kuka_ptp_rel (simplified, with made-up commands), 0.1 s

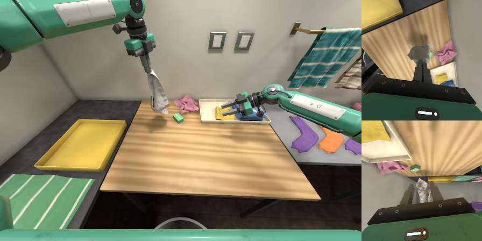R joints 85 62 -88 98 -48 49 110, 629 -225 945, 19 81 -56, -98 12 -16, 42. L joints 123 26 -107 73 117 -90 102, 683 146 1135, 10 -6 -99, 84 -53 12, 2. Torso joints 539. Base. Head 0 43. Camera 138 -1 1335, 73 0 -69, 0 -100 0

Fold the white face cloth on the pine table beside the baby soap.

R: PTP_REL {A1 -1.46, A2 -0.22, A3 1.22, A4 -0.40, A5 3.29, A6 0.60, A7 -1.62}
R: GRIP(45.1)
L: PTP_REL {A1 0.82, A2 0.11, A3 0.11, A4 1.51, A5 1.15, A6 -0.45, A7 4.96}
L: GRIP(2.1)
